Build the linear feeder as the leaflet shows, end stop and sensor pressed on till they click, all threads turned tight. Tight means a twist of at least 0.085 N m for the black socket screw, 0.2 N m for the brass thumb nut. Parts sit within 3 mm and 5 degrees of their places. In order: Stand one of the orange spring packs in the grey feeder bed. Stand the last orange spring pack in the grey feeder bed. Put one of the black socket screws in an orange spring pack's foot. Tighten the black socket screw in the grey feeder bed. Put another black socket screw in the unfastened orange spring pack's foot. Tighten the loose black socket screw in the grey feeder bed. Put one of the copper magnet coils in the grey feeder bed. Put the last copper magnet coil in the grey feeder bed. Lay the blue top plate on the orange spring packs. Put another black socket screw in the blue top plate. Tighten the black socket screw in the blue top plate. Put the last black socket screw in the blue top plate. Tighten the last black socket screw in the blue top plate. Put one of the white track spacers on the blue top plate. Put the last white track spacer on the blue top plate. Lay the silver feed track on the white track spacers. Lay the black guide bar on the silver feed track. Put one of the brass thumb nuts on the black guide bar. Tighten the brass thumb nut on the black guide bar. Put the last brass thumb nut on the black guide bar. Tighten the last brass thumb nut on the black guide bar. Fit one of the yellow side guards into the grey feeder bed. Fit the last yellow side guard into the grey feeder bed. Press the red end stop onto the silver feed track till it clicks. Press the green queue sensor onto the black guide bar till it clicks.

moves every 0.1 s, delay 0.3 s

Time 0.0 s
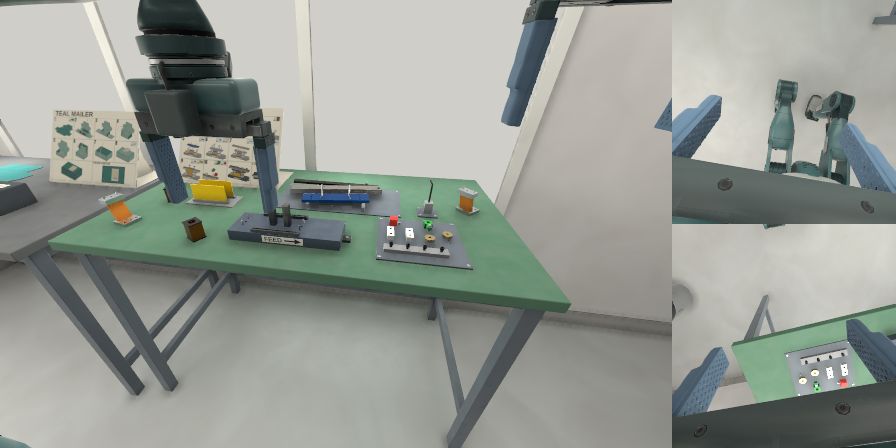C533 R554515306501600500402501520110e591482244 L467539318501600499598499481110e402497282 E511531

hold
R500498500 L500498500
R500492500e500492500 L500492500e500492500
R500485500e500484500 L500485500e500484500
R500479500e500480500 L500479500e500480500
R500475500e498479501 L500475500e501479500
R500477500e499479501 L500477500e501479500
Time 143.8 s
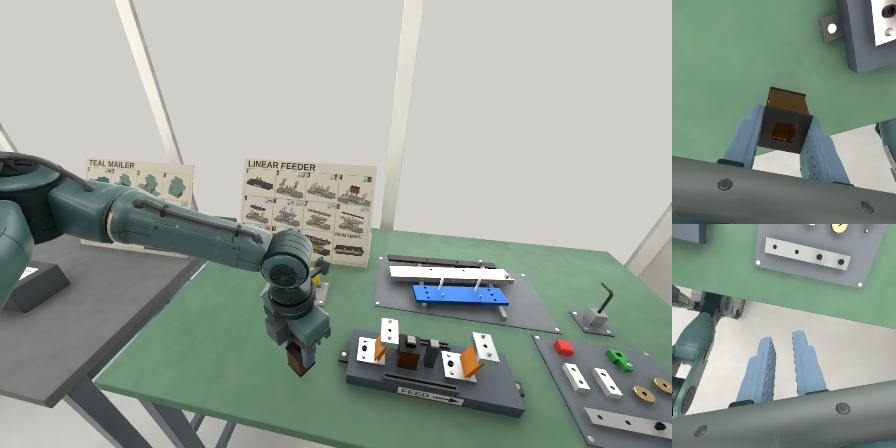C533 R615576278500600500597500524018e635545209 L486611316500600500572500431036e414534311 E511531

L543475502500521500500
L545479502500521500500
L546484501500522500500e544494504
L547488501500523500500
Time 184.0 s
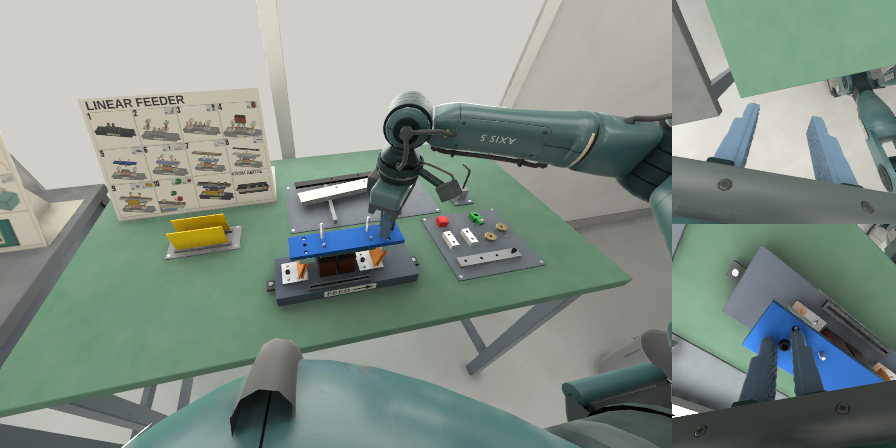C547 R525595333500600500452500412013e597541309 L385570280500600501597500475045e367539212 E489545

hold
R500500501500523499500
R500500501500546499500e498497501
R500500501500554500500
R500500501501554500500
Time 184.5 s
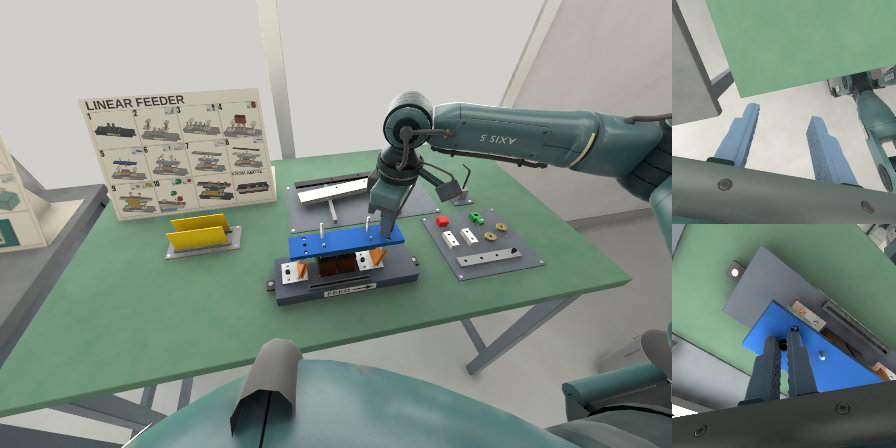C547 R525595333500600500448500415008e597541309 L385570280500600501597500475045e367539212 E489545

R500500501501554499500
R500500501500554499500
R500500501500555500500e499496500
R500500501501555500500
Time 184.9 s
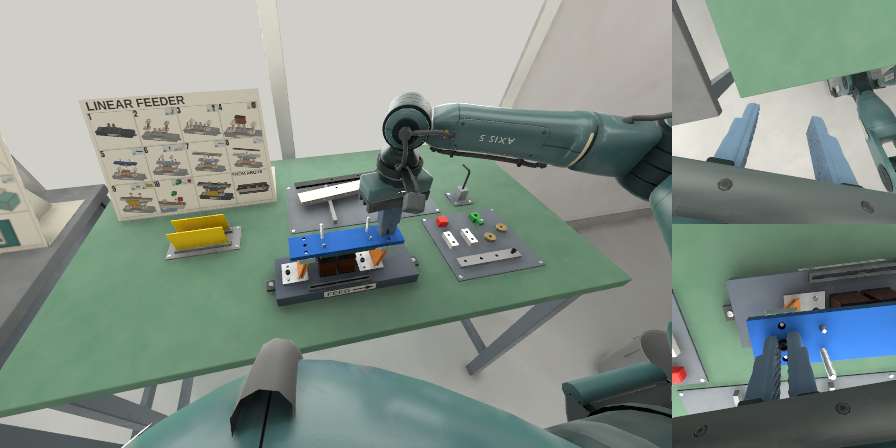C547 R525595333500600500402500479008e596541309 L385571280500600501597500475045e367540212 E489545

R500499501501554499500
R500499501500554499500
R500499501501555500500
R500499501501554500500
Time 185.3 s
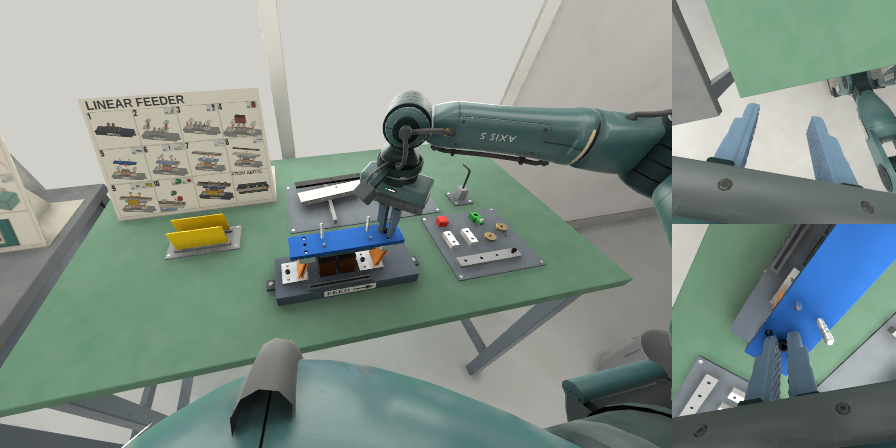C547 R525595333500600500418500558008e596539309 L385570280500600501597500475045e367539212 E489545

R500499501500554499500
R500499501500554499500e498497501
R500499500501554499500
R500499500501555500500
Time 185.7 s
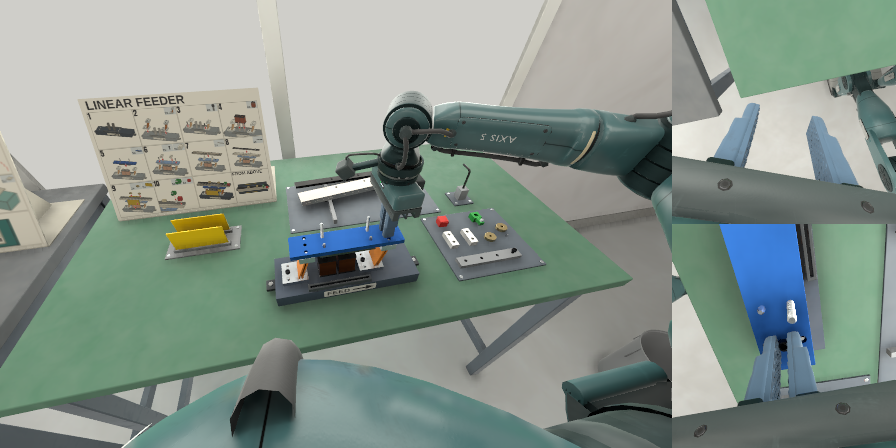C547 R525595333500600500487500599008e597540309 L385570280500600501597500475045e367539212 E489545

R500499500500555500500
R500499500500554499500
R500499500500554499500e500497500
R500499500501554499500
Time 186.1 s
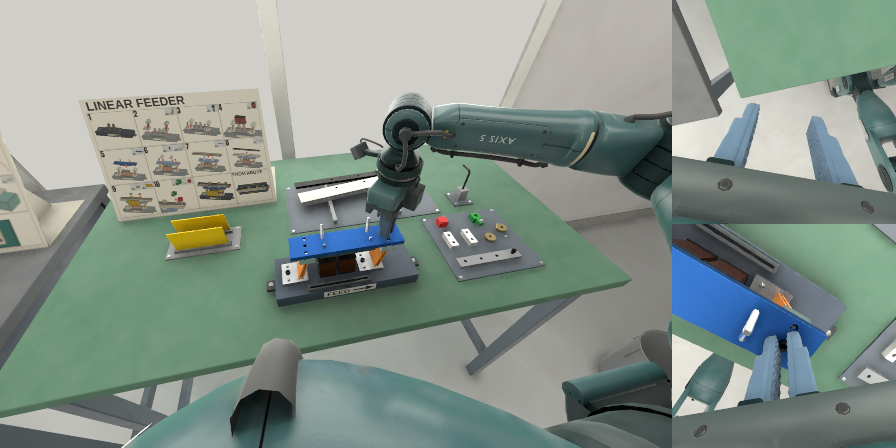C547 R525596333499600500564501576008e596540309 L385571280500600501597500475045e367540211 E489545

R500499500501554499500
R500499500500555499500
R500499500500555500500e499496500
R500499500500554500500
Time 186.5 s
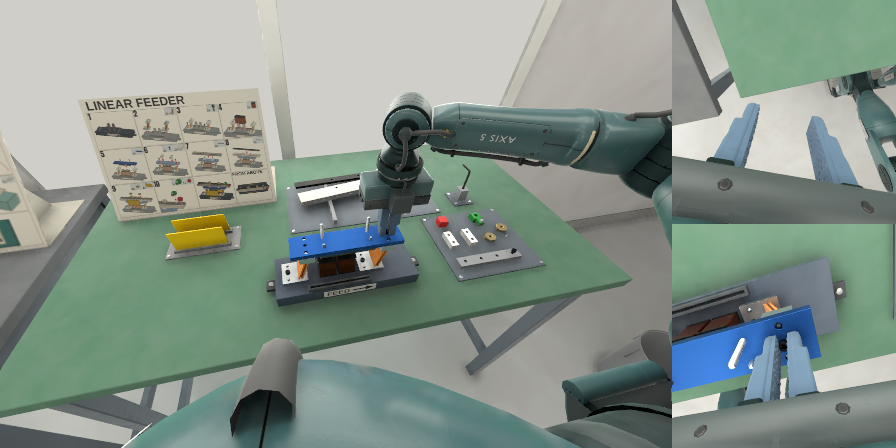C547 R525595333500600500600500505008e596540309 L385571280500600501597500475045e367540211 E489545

R500499500500554499500
R500499500500554499500
R500499500500554499500
R500499500500550500500
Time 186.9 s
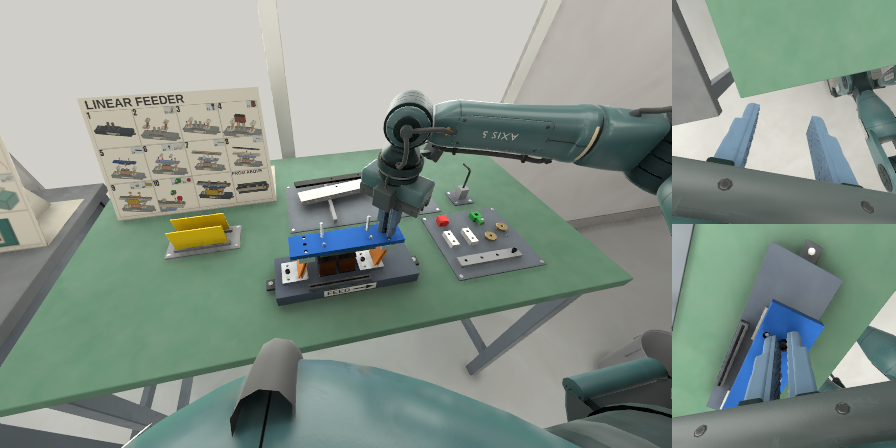C547 R525595333499600500570500429008e597538309 L385570280500600501597500475045e367539212 E489545

R500499500500531500500
R500499500500511500510
R500499501500502499507
hold
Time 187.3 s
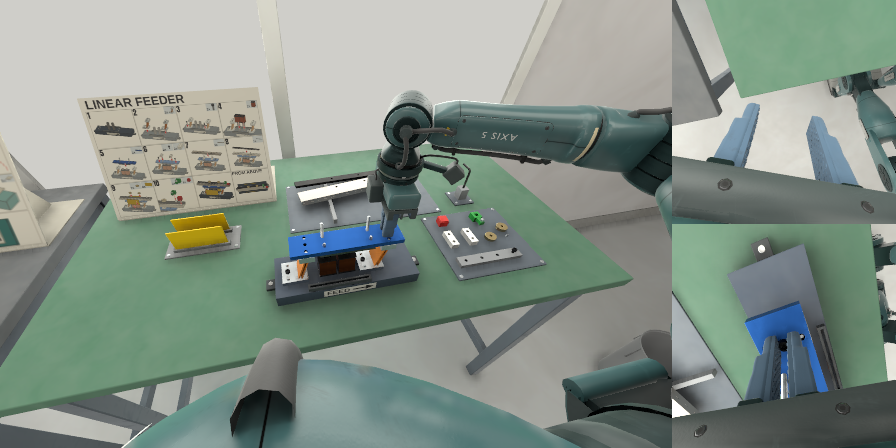C547 R525595333499600500503500400008e597539309 L385570280500600501597500475045e367539212 E489545

hold
R500500499500496500500
R500500499500477501500
R500500500500457501500e502498499
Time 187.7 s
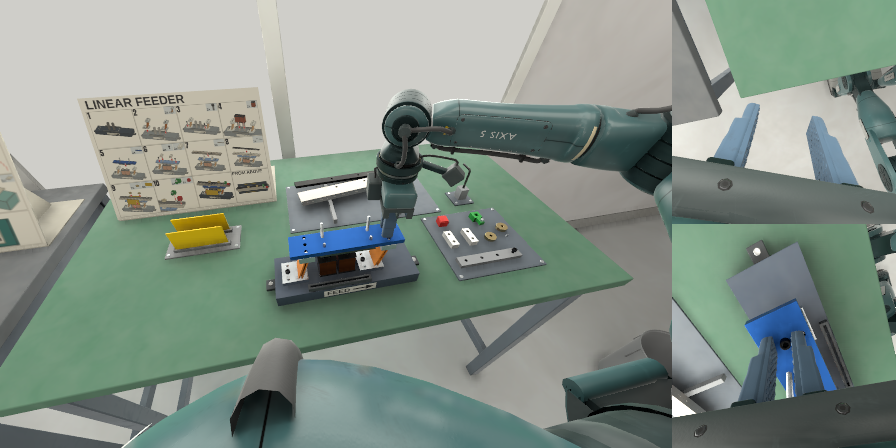C547 R525595333500600500498500400015e596538309 L385570280500600501597500475045e367539212 E489545

R500500500500449500500
R500500500500447500500
R500501500499447500500
R500500500500447500500
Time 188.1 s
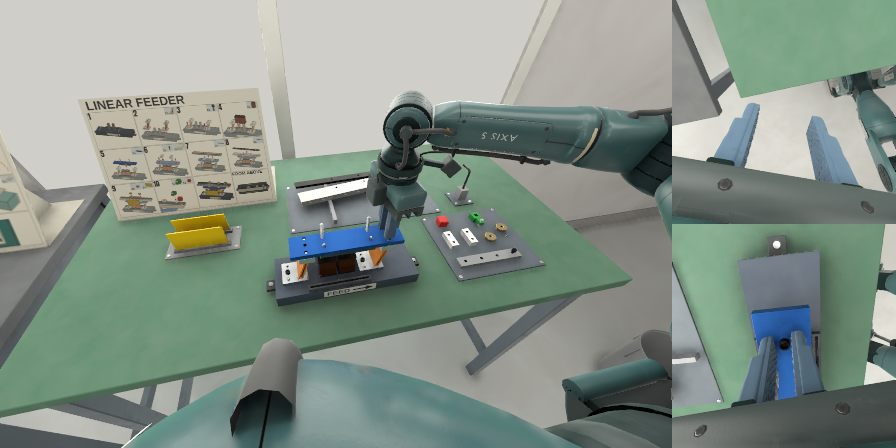C547 R525595333500600500541500409015e597539309 L385571280500600501597500475045e367540212 E489545

R500500500500447500500
R500500500500447500500e500499500
R500500500500447501500
R500500500499447501500
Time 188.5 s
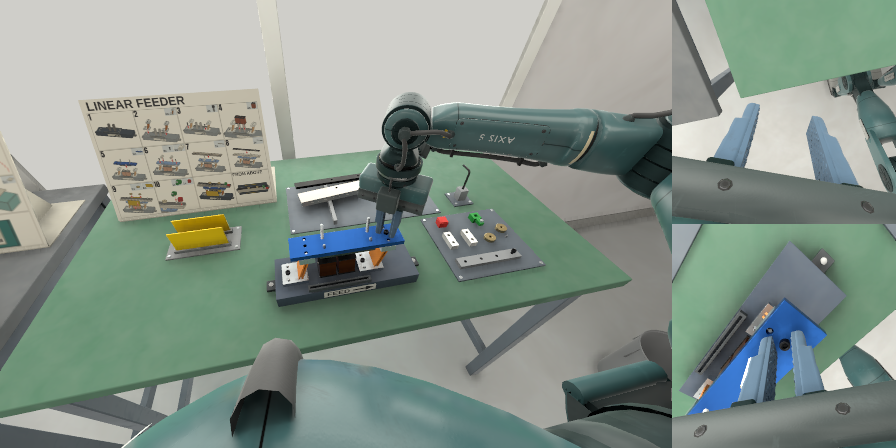C547 R525595333500600500594500467015e596540309 L385571280500600501597500475045e367540211 E489545

R500500500499447500500
R500500500500447500500e500498500
R500500500500447501500
R500500500500447501500
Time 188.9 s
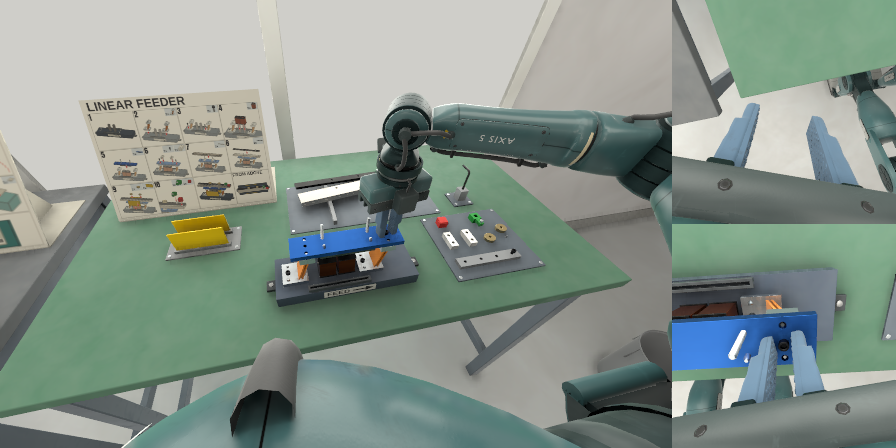C547 R525596333500600500589500545015e596540309 L385571280500600501597500475045e367540211 E489545

R500500500500448500500
R500500500500448500500
R500500500500447500500
R500500500500447501500e501498499
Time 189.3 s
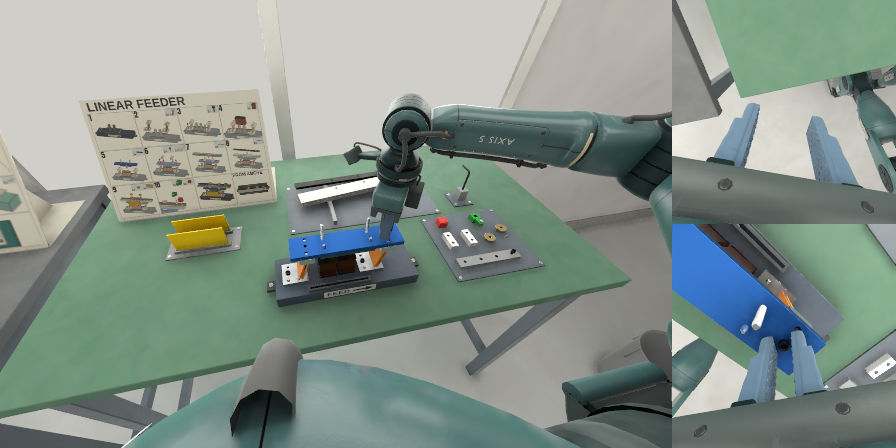C547 R525596333500600500529500596015e596540309 L385571280500600501597500475045e367540211 E489545

R500500500499447501500
R500499500500447500500
R500500500500447500500
R500500500500447500500
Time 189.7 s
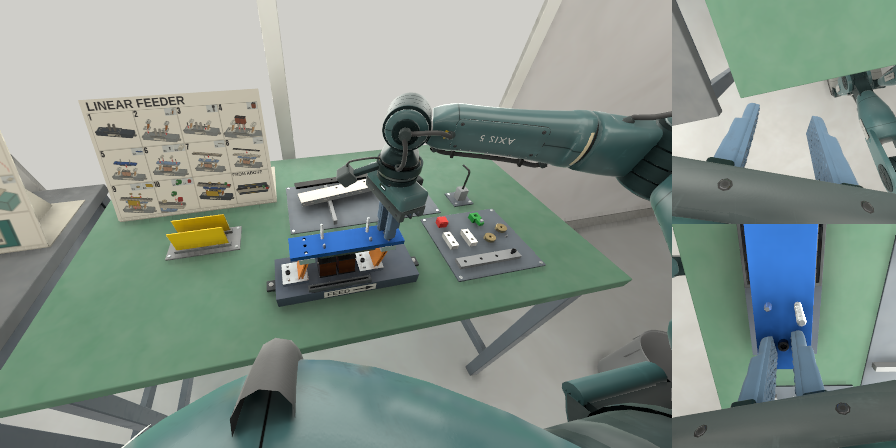C547 R525595333500600500451500587015e596540309 L385571280500600501597500475045e367539211 E489545

R500500500500448500500e500499500
R500500500499447500500
R500500500499447500500
R500500500500447501500
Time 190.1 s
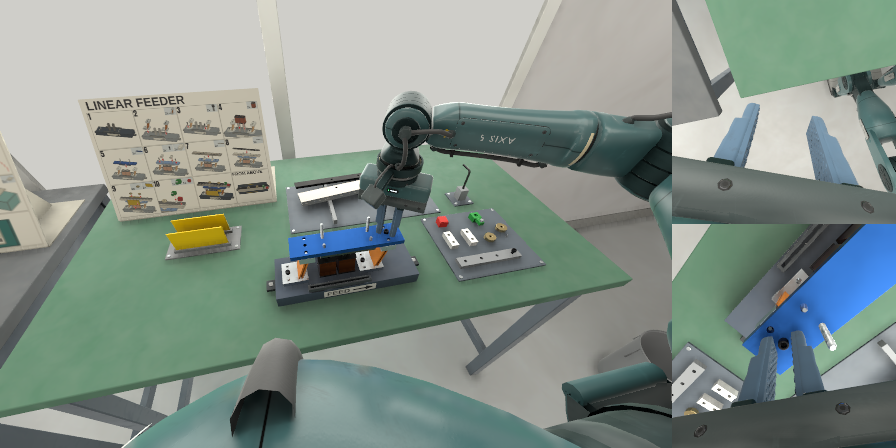C547 R525595333500600500403500525015e596541309 L385571280500600501597500475045e367540212 E489545

R500500500500447501500e501497499
R500500500500450500500
R500500500500462500500
R500500500500476500500
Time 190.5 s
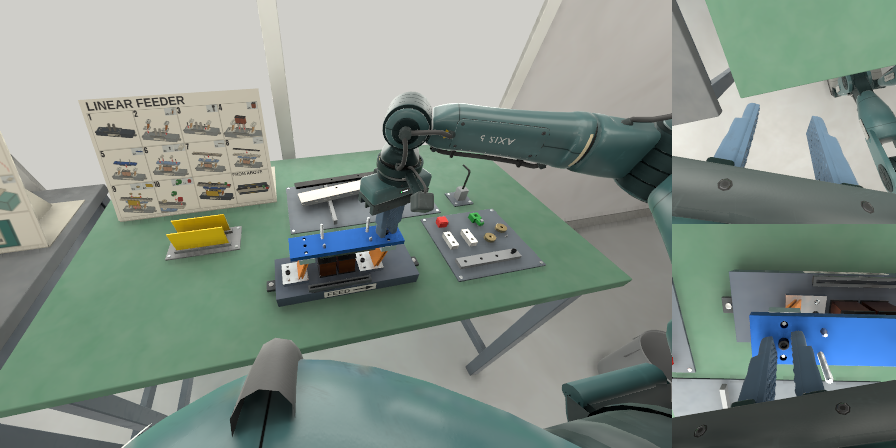C547 R525595333500600500415500447015e596541309 L385571280500600501597500475045e367539211 E489545

R500500500500488500500
hold
hold
R500500500500500500485
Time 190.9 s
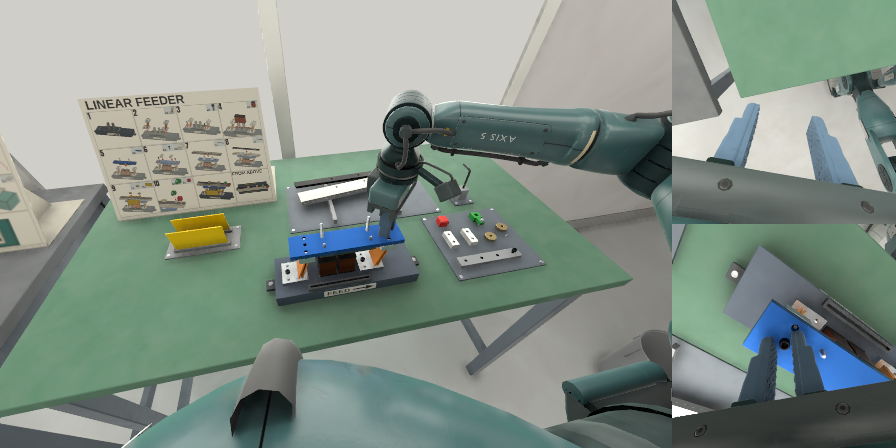C547 R525595333500600500451500413015e596540309 L385570280500600501597500475045e367539212 E489545

hold
hold
hold
hold
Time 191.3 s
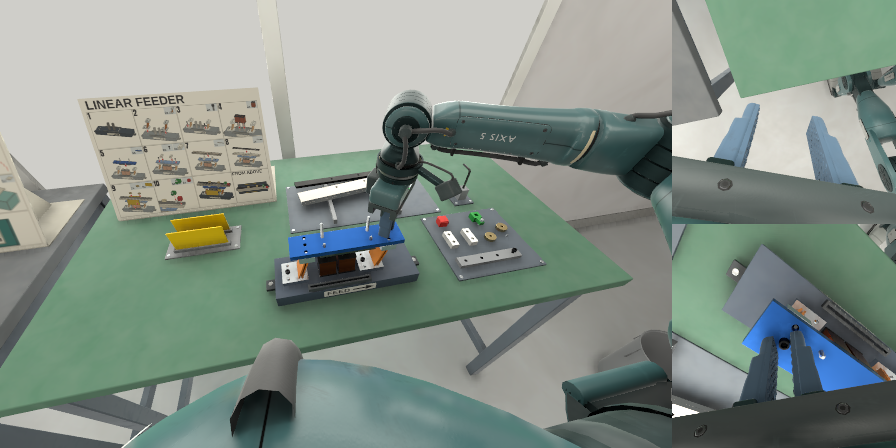C547 R525595333500600500452500412010e596540309 L385570280500600501597500475045e367539212 E489545

hold
R500500500500523500500
R500500500500547500500
R500500500500554500500
R500500500500554499500
R500500500500554499500e500496500
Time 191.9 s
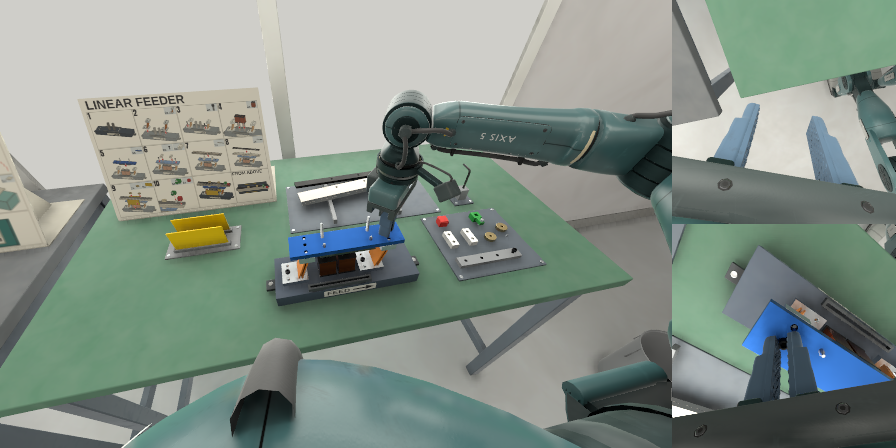C547 R525595333500600500441500420009e596540309 L385570280500600501597500475045e367539212 E489545

R500500500500554500500
R500500500500554500500
R500500500500554499500
R500500500500554499500
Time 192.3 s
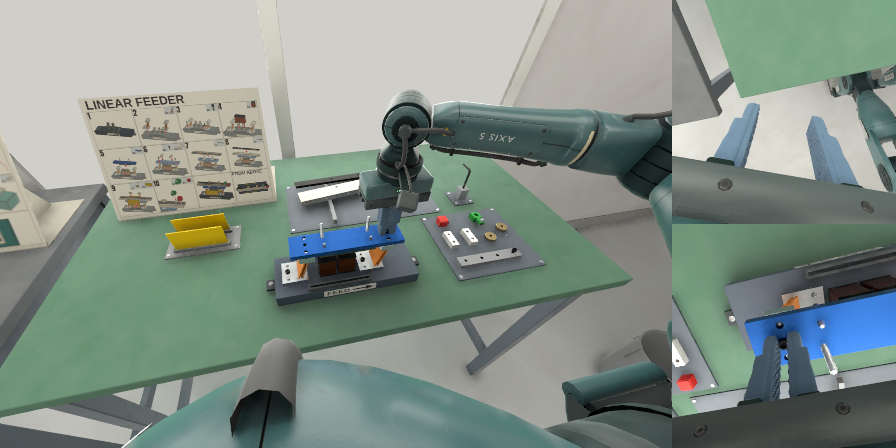C547 R525595333500600500401500489009e596540309 L385570280500600501597500475045e367539212 E489545

R500500500500555500500
R500500500500555500500
R500500500500554499500e500495500
R499500500500554499500
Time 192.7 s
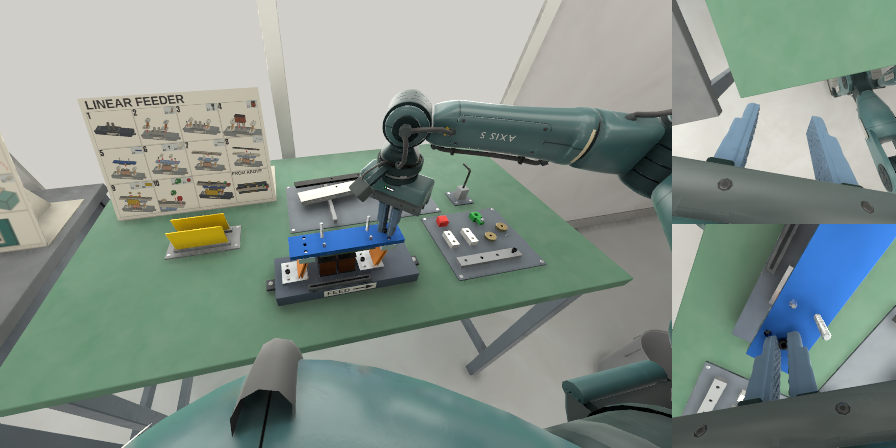C547 R525595333500600500424500565009e596540309 L385570280500600501597500475045e367539212 E489545

R499500500500555499500
R499500500501555500500
R499500501501554500500
R500500501500554500500
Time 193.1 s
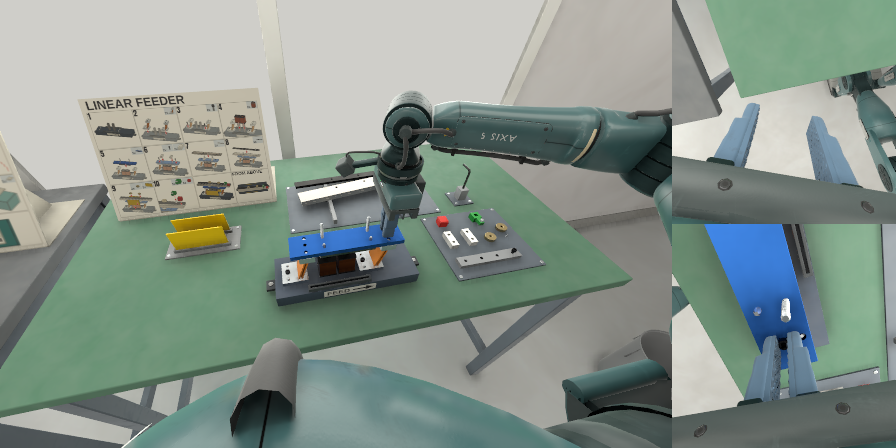C547 R525595333500600500497500600009e596539309 L385570280500600501597500475045e367539212 E489545

R500500501500554500500
R500500501501555499500
R500500501501554499500e500496500
R500500501500554499500
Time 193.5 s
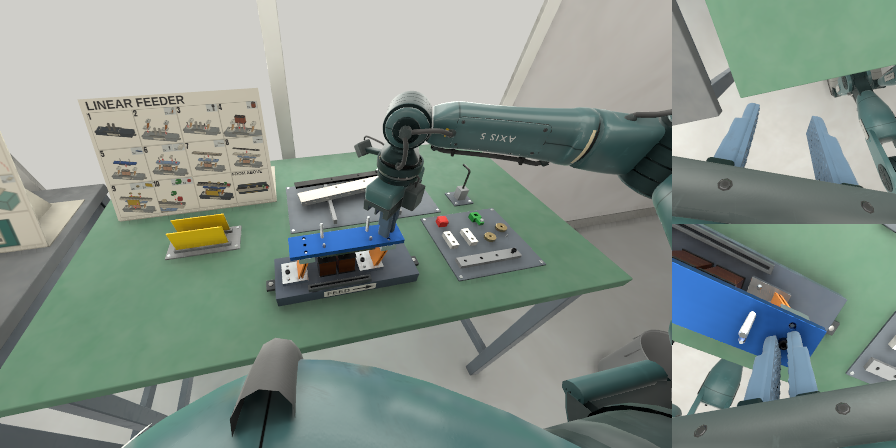C547 R525595333500600500572501570009e596540309 L385570280500600501597500475045e367539212 E489545

R500500501500554499500
R500500501501555499500
R500500501501555499500
R500499501500554500500
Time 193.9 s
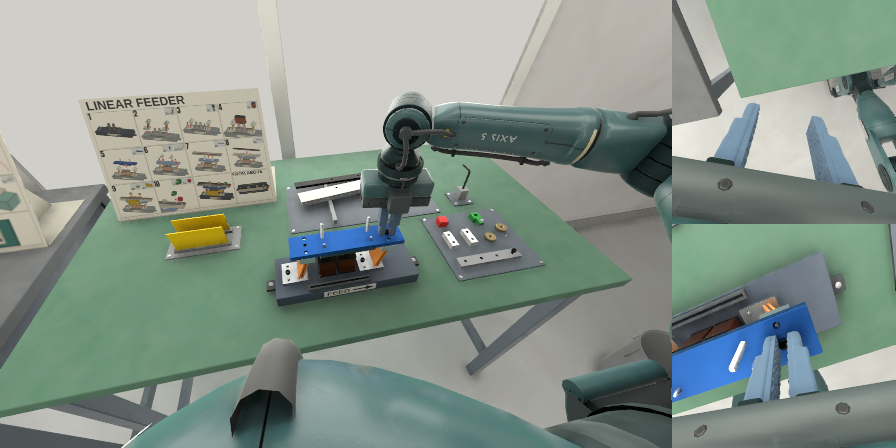C547 R525595333500600500600500494009e596539309 L385571280500600501597500475045e367540212 E489545

R500499501500554500500e499495500
R500499501500554499500
R500499501500550499500
R500499501500532500500
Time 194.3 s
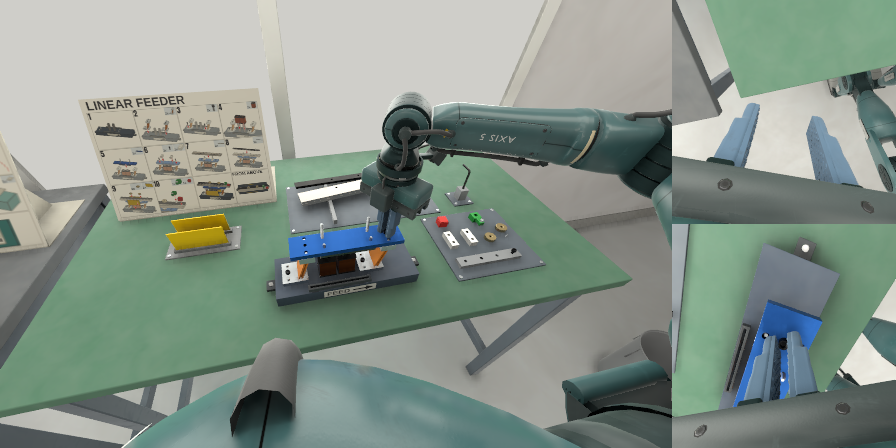C547 R525595333500600500563500422009e597540309 L385571280500600501597500475045e367539212 E489545

R500499501500511500510
R500499501500501500506
R500500500500496500500
R501500499500477500500
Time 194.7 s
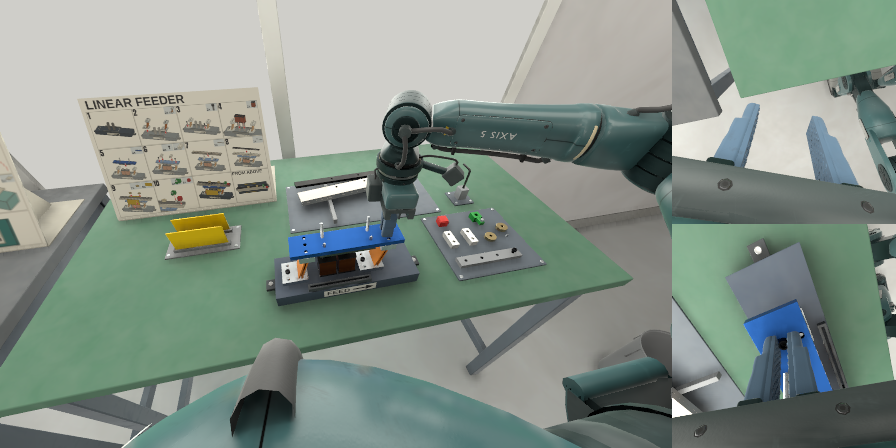C547 R525595333500600500500500400009e596538309 L385570280500600501597500475045e367539212 E489545

R501501499500456500500
R500501500500447500500
R500500500500446500500
R500500500500445501500e499497500
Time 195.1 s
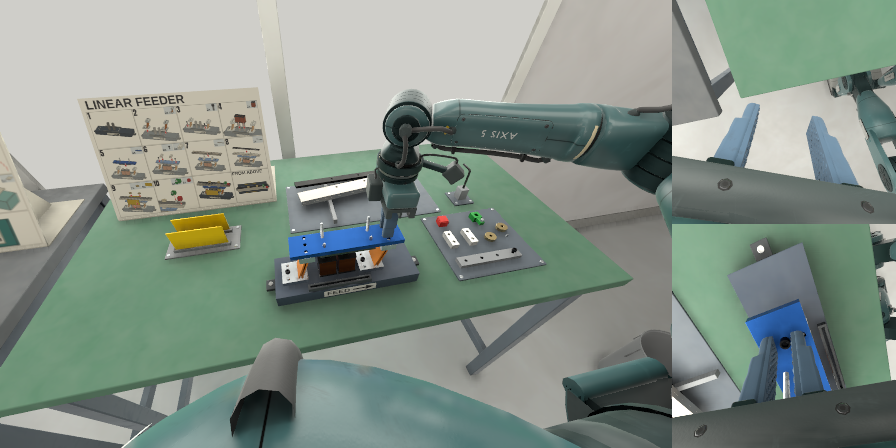C547 R525595333500600500514500401015e596538309 L385570280500600501597500475045e367539212 E489545

R500500500500445501500
R500499500500446500500
R500500500500446500500
R500500500500445500500
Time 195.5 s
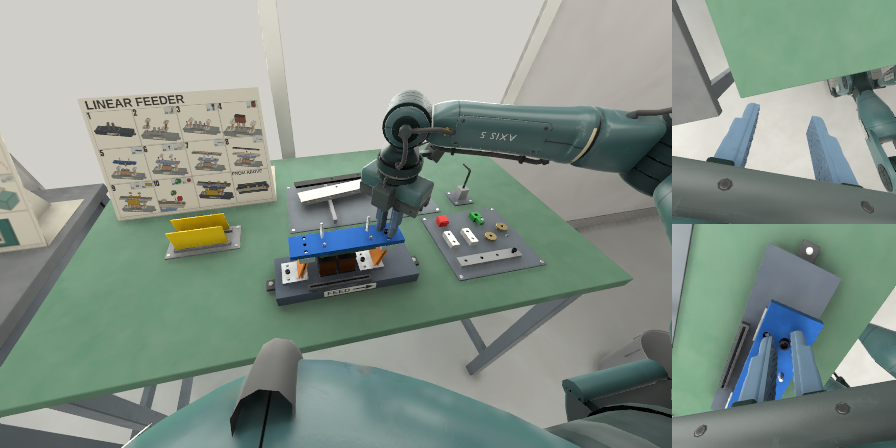C547 R525595333500600500582500442015e596538309 L385570280500600501597500475045e367539212 E489545

R500500500500445500500
R500500500499446501500e500500500
R500500500499446501500
R500500500500445500500
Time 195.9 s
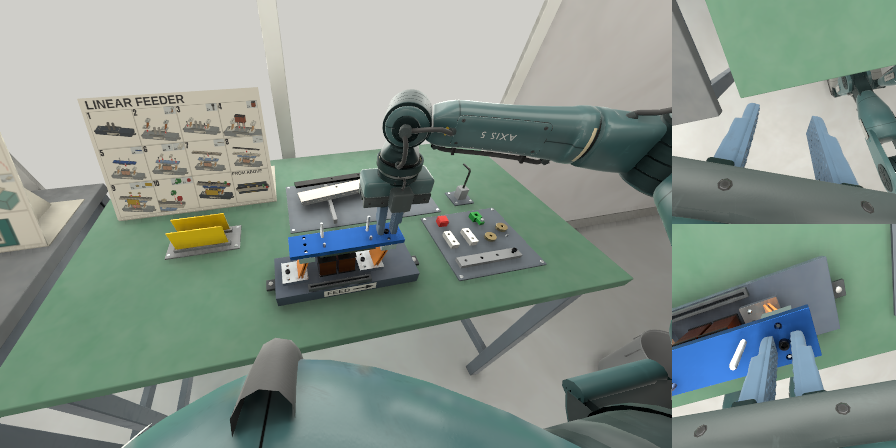C547 R525595333500600500598500522015e596539309 L385570280500600501597500475045e367539212 E489545

R500501500500445500500
R500500500500446501500e499498500
R500500500500446501500
R500500500500445500500
